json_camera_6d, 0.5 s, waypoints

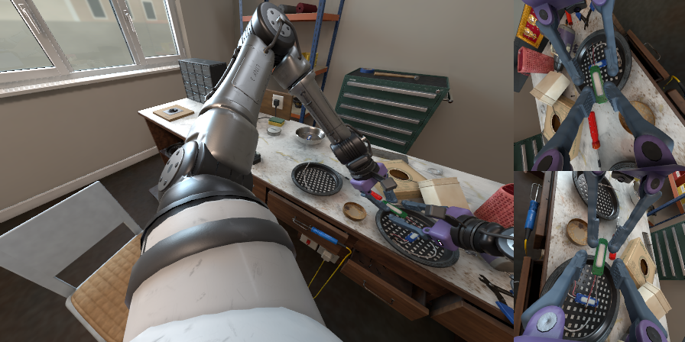R 405 116 475, -20 -7 98, 72 -69 9, 40. L 378 91 498, 65 73 21, -73 68 -8, 16. Camera 495, 0 -77 -64
{"right": {"position": [0.405, 0.116, 0.475], "rotation": [-0.669, -0.718, -0.191, 0.716, -0.692, 0.095], "gripper": 0.040}, "left": {"position": [0.378, 0.091, 0.498], "rotation": [0.202, 0.105, -0.974, -0.730, 0.679, -0.078], "gripper": 0.016}}

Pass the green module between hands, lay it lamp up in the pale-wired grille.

{"right": {"position": [0.405, 0.117, 0.474], "rotation": [-0.669, -0.719, -0.189, 0.716, -0.691, 0.094], "gripper": 0.000}, "left": {"position": [0.378, 0.091, 0.498], "rotation": [0.202, 0.105, -0.974, -0.730, 0.679, -0.078], "gripper": 0.000}}
